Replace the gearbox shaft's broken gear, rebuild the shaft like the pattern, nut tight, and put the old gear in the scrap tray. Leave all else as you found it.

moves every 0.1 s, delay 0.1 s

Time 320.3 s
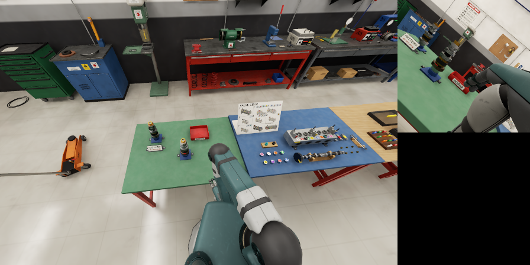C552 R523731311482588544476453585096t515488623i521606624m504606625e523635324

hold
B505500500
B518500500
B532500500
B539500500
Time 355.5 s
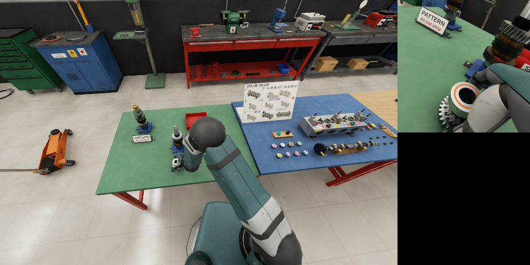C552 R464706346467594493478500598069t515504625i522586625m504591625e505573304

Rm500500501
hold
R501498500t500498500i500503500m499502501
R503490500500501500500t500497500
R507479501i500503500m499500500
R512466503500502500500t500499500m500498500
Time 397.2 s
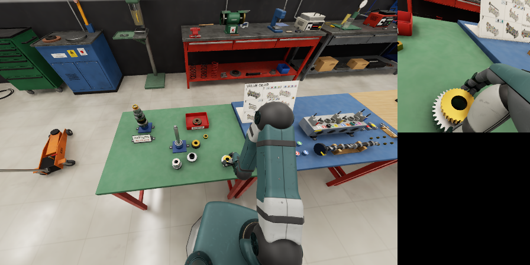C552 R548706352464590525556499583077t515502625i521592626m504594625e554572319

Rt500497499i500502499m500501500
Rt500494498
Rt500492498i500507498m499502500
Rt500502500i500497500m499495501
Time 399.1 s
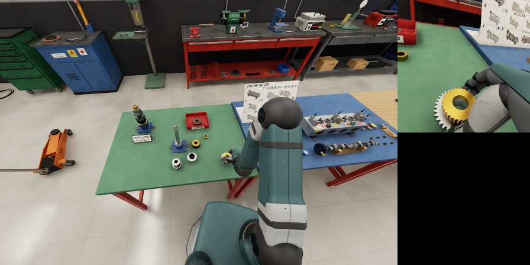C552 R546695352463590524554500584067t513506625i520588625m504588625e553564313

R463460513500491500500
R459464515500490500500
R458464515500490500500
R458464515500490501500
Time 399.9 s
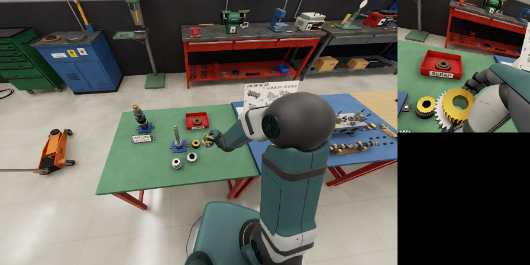C552 R513664365458590512529500596067t514506625i520588625m504588625e540542288

R458463514500493501500
R457464514500493501500
R457466515501493500500
R455472516501493500500
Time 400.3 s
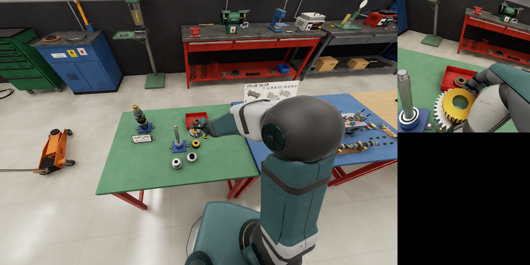C552 R493648372457590507516500599067t515506624i520588625m504588625e536540281

R453479516500493500500
R451488516500493500500
R454495516501494501500
R464500512501495501500
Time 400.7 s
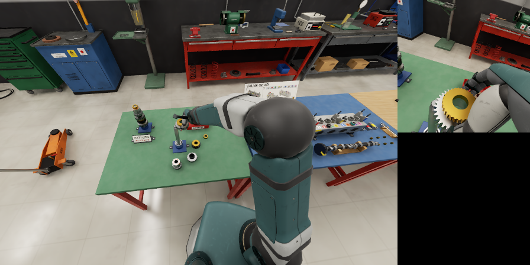C552 R473643380457590502506500600067t515506624i520588625m504588625e529544286

R475502508
R488501503
hold
R500497499501500500500
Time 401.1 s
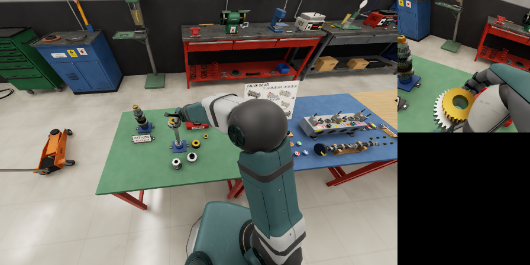C552 R466644382456590501503500600067t515506624i520588625m504588625e526547289

R501497499
R501498499500500500500
R501499499
R501506499
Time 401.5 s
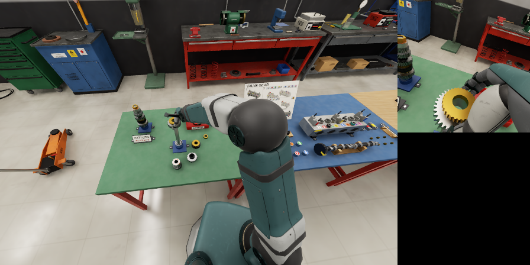C552 R466644382456590501503500600067t515506624i520588625m504588625e526547289

R501514499
R501519499
R501520499
R501522498
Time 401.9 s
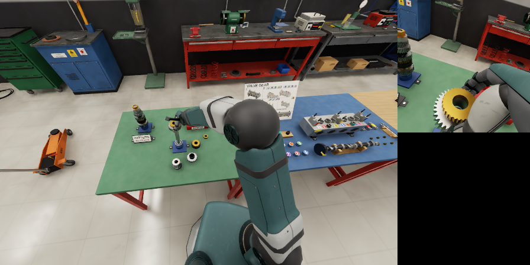C552 R466651382456590501503500600067t515506624i520588625m504588625e524549292

R501524499
R500534500
R500543500
R500549500
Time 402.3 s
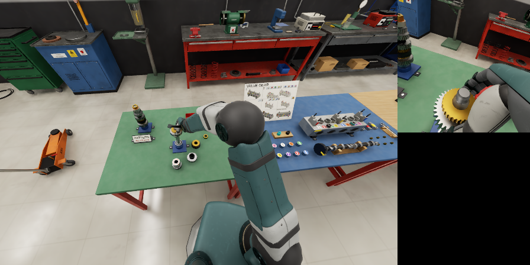C552 R466665382456590501503500600067t514506624i520588625m503587625e521554297

R500549500
R500543500
R500535500
R500524500
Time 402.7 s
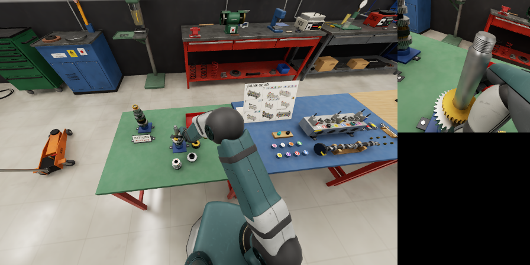C552 R466687381456590501503500600067t514506624i520588625m503587625e515569308

R500517500t503527497i500482499m501494499
R500508500t501509500i500494500m500498500
Rt500499500i500501500m500501500
Rt500497500i500503500m500503500
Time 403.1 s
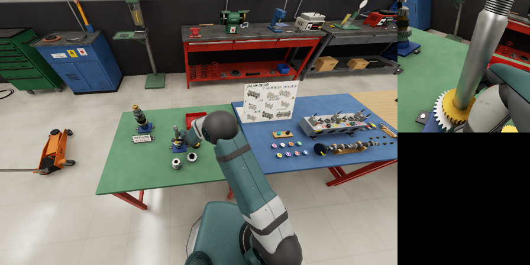C552 R466692382456590501503500600068t514505624i521588625m504588625e514572310

R500500499t500496500i500505500m500505500
Rt501492500i500509500m500509500
Rt502495500i500505500m500505500
Rt501498500i500501500
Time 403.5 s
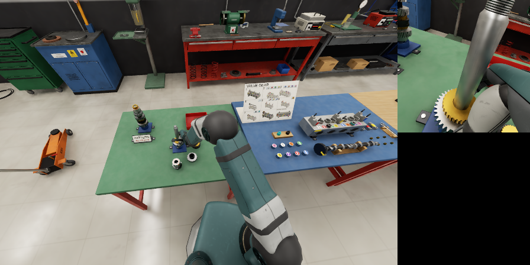C552 R466692382456590501503500600084t514497624i521597625m503596625e514572310

Rt501502500m501499500
hold
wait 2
R504492500t500497500i501503500m500503500
R509483500500501500500t500502500i501499500m500499500
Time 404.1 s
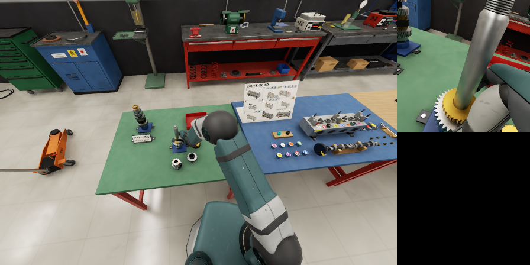C552 R466691381456590501503500600081t515499624i521595625m504595625e514572310

R516476499500503500500t500502500i500498500m500498500
R523475499500504500500i500497500
R532484500500505500500
R538497501500506500500
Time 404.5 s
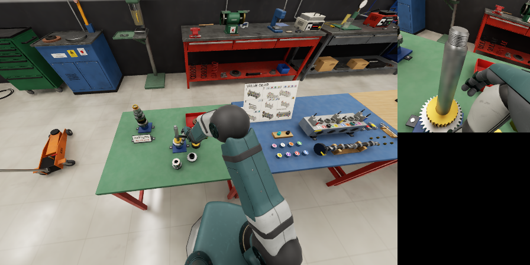C552 R476681382456590504509500600079t515500624i521594625m504594625e521563306

R542507502500507500500
R543513502500508500500
R542515502499508500500
R539513502500507500500
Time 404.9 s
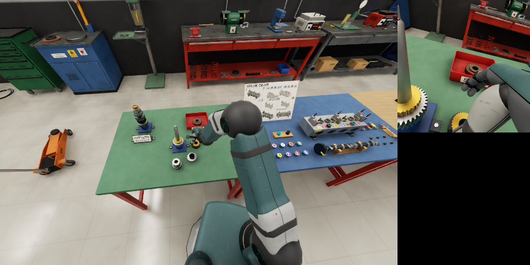C552 R494686382457590509520500598078t515500624i521594625m504594625e528563309

R530510501500505499500
R521507501500504499500
R512504501
hold
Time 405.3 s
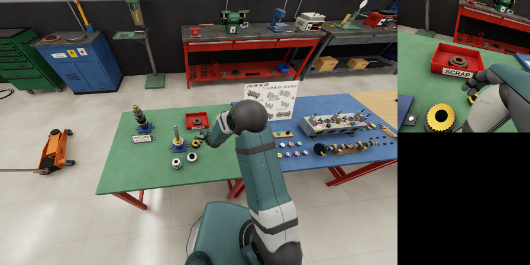C552 R503689383458590511526500597078t515500624i521594625m504594625e531564311

R501500500500500500500
hold
R500501500
R497507502
R493515504500499500500
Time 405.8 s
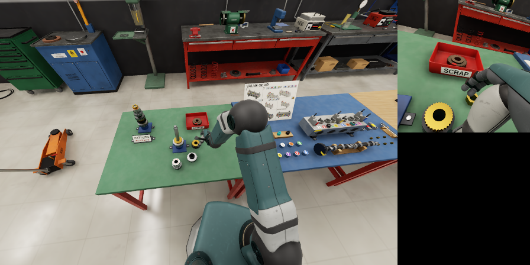C552 R503690383458590511526500597078t515500624i521594625m504594625e531564311

R490523505500498500500
R488527504500498500500t500501500i500499500
R489525503500498500500t500509501i500494501m500497500
R491520502t500503500i500496500m500496500
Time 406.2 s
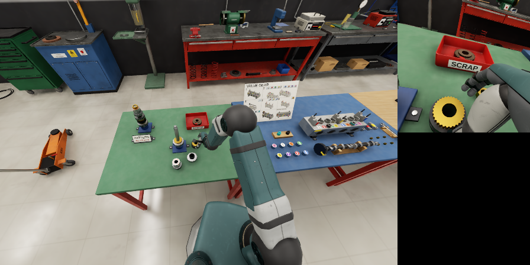C552 R499700384457590510523500597078t515501624i521593625m504593625e528572316

R493514502500499500500t500512500i500492500m500496500
R495510501501499500500t500499500i500501500m500499500
R497506500i500502500
R499502500500500500500t500495500
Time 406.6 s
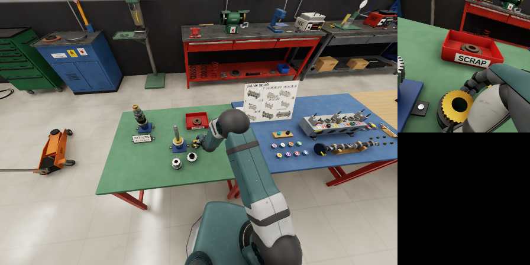C552 R496706385457590510521500598068t515506625i521589626m504590625e526579319

Rt500498500
hold
Rt500504500i500495500m499495501
hold
Ri500495500
Rt500503500i500495500m500495500
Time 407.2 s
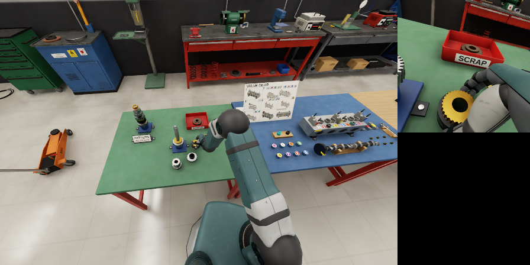C552 R496706385457590510521500598065t515506625i521585625m504588626e526579319

Rt500499500i500495500
Ri500501500m500495500
Ri500501500m500495500
R499501499t500499500m500495500
Rm500495500
Rm499495500
Rm499495500
Rm499495500
Rm500495500
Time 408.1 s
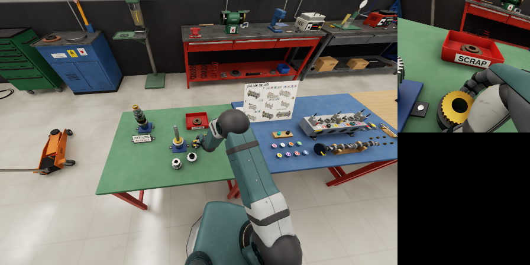C552 R496706386457590510521500598064t515505625i521585625m504582626e526579319

Rm500498500
Rt500511500i500492500m500496499
Rt501524498i499484499m500492498
R499499499t502534495i499479497m500488497
R500491499m500488497
R499479499t502533494i499477496m500485497
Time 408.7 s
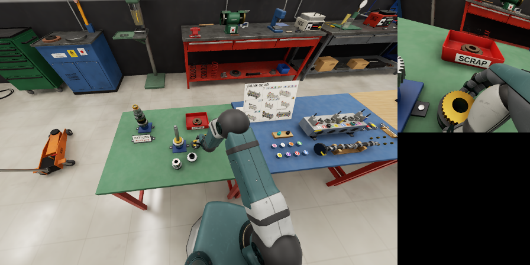C552 R496705385457590509521500598058t515509625i521582626m504581625e526578318

R497463500
R495452499500499500500
R492448499500498500500
R488448499500498500500
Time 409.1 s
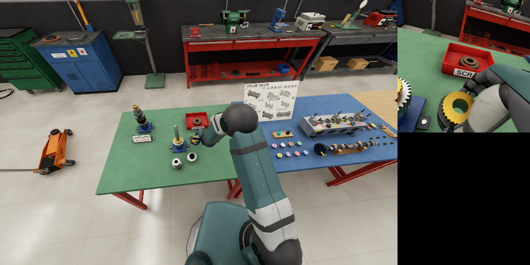C552 R494687385457590509520500598058t514508625i521581626m504581625e528564310

R486449499500497500500
R485450498500497500500
R485450498500497500500
R485450498500497500500
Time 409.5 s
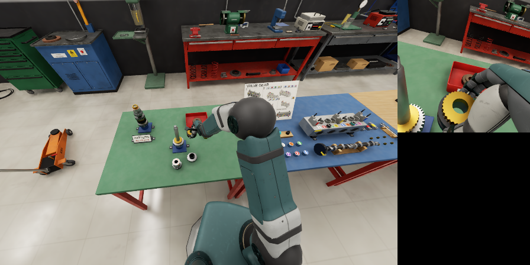C552 R489668384457590507517500599058t514508625i521581626m504581625e529555301

R484450498500497500500
R483451498500497501500
R481454497500497501500
R477461497500496500500
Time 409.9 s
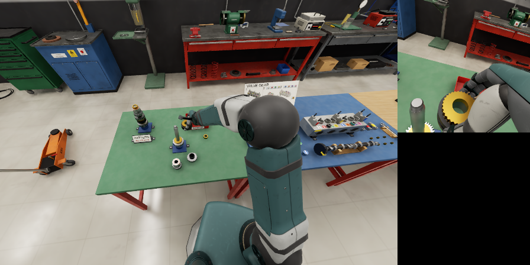C552 R482648384457590505512500599058t514508625i521581626m504581625e531546291

R471479496500495500500
R467496496500494500500
R471507497500495500500
R480509497500497501500
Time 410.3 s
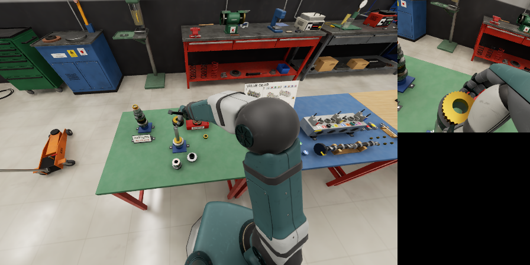C552 R468642382457590502504500600058t514508625i521581626m504581625e527546288

R491505497
hold
hold
hold
R500506500
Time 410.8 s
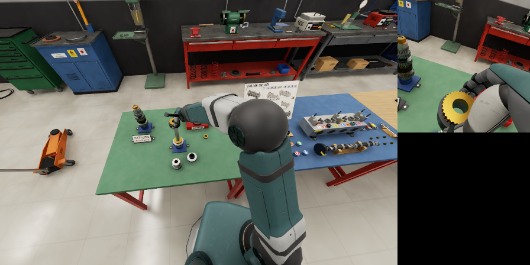C552 R466644382456590501503500600058t514508625i521581626m504581625e526547289

R500514501
R500518501
R500518500
R501518499
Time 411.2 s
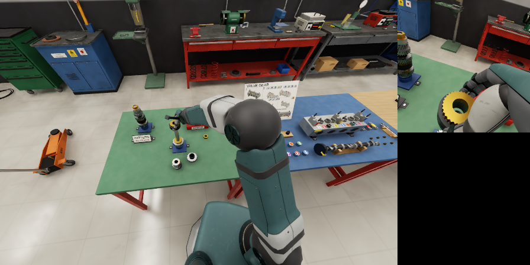C552 R465649382456590501503500600058t514508625i521581626m504581625e524549292

R501519499
R500526500
R500533500
R500539500t504534493m501487497
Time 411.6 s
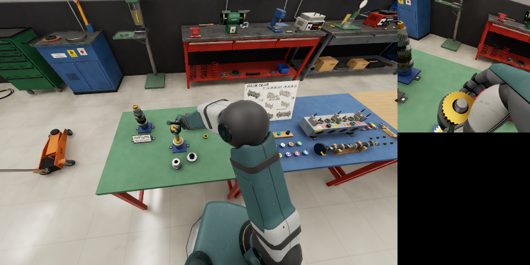C552 R465659382456590501503500600058t514508625i521581626m503580625e522553296

R500542500
R500536499
R500528499
R501519500
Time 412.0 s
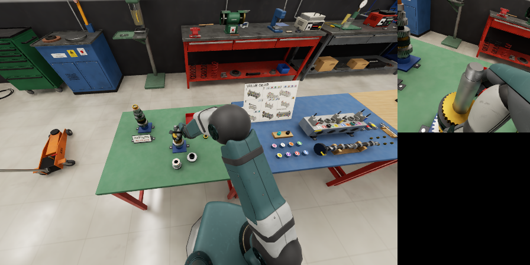C552 R465676382456590501503500600058t514508624i521581625m504580625e518562304

R500514500t503526497i499484498m501490499
R500507500t501509500i500495500m500497500
Rt500499500i500501500m500501500
Rt500497500i500503500m500503500
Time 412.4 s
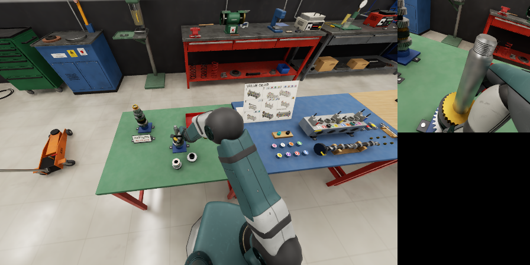C552 R465683382456590501503500600059t514507624i521582626m504581626e516567307

Rt500496500i500505500m500505500
Rt501495500i500508500m500509500
Rt501497500i500506500m500507500
Rt501500500
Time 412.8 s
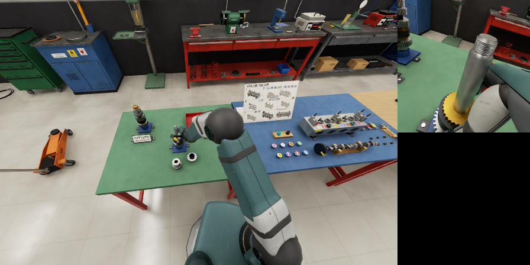C552 R465683382456590501503500600071t514502624i521588626m504588626e516567307

hold
Rt500502500
hold
Rt500501500
hold
R501498500t500497500i500503500m501503500
R505490499
R511481499500501500500t500496500i500504500m500504500
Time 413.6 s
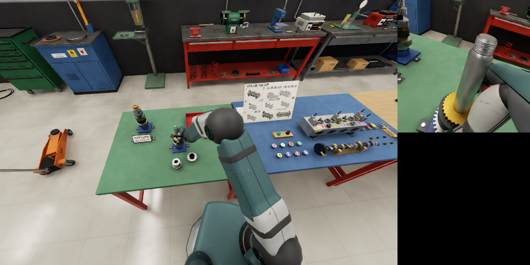C552 R466682382456590501503500600074t515502624i521591626m504592626e517565306

R518475495500502500500
R524477490500503500500
R529493481500503500500
R531510473500503500500
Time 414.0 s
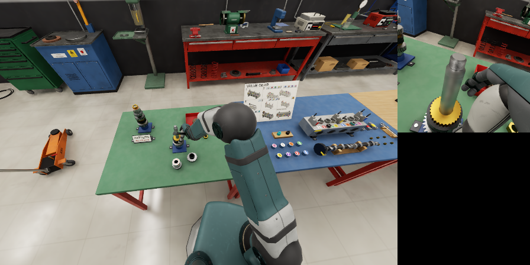C552 R474673379456590504507499600080t515499624i521594626m504594626e522557301

R532520469499503500500
R533523468499503500500
R532524468500503500500
R530523469500503500500
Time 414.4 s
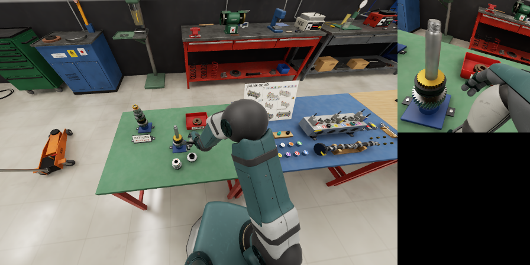C552 R486680367456590505511500599080t515499624i521594626m504595626e525555301

R524518476499503500500
R516512484
R508506492
R503502498500500500500
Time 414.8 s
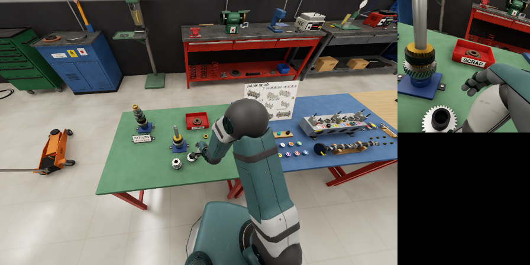C552 R496688357456590507515500599080t515499624i521594626m504595626e526557303

hold
hold
R497508502
R493516504500499500500
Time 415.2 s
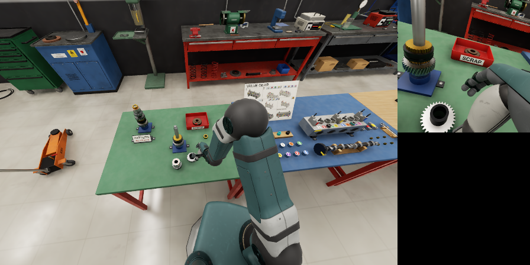C552 R497689356456590507515500599080t515499624i521594626m504595626e527558304

R489524504500498500500
R487527503500497500500t500504500i500496500m500496500
R488525502t500508501m500498500
R491520501500498500500t500503500m500497500
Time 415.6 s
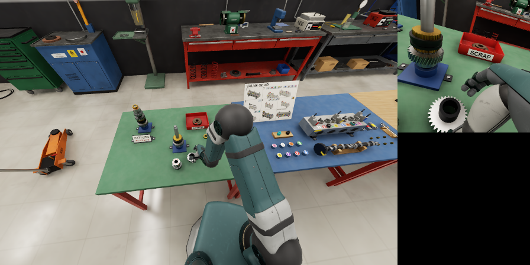C552 R492700358456590505512500599077t515501624i521592626m504593626e522566309

R493514501t501511500i500495500m500496499
R495510501500499500500t500498500i500501500m500500499
R497506500t500497500i500501500m501500500
Rm500501501
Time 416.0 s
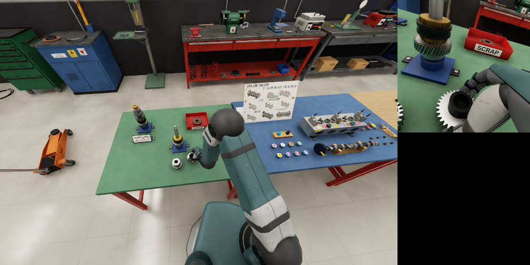C552 R489706358456590504510500599071t515504625i521590626m504591625e519573313

hold
R500500500
Rt500503500i500497500m500495500
hold
Rt500503500i500497500
Rt500503500i500496500m500495500
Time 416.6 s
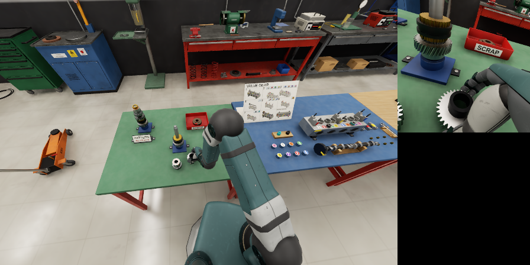C552 R489706358456590505510500599068t515505625i521588626m504587625e519573313

Rt500503500m500495500
Rt500498500i500497500m500495500
Ri500501500m500495500
Rm499495500
Rt500505500i500497500m500498500
Rt501519499i500488499m500494499
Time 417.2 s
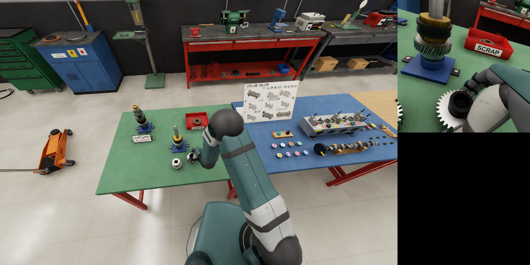C552 R489705358456590505510500599065t515504625i521586626m504583626e519573313

Rt502531496i500481498m500490498
Rt502533495i499480497m500488497
R500498500t502534494i499478497m500486497
R500490500i499477496m500485497
R500478500
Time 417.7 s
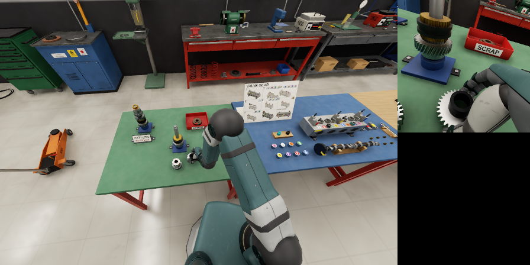C552 R490705358457590504510500599060t515508625i521583625m504582625e519573313

R498464502
R496453504
R493448507500499500500
R490448509
